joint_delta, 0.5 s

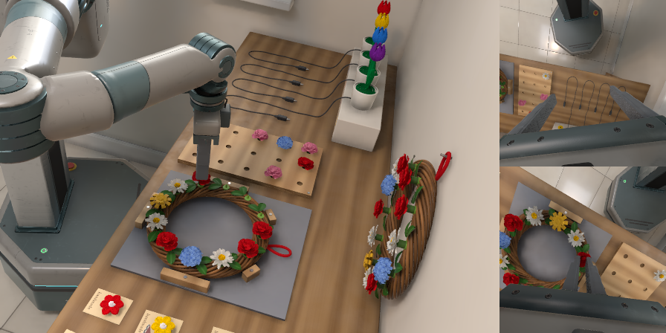R joints -27 94 28 132 -87 88 -136, 384 -458 72, 0 0 -100, 0 100 0, 14. L joints 122 16 -86 107 -57 93 -87, 441 -10 313, 0 0 -100, 0 100 0, 128. Torso joints 585. Camera 346 -1194 728, 14 75 -65, 99 -8 12

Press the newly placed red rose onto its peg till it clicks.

R487499487497484482497500 L499497499496500501498500
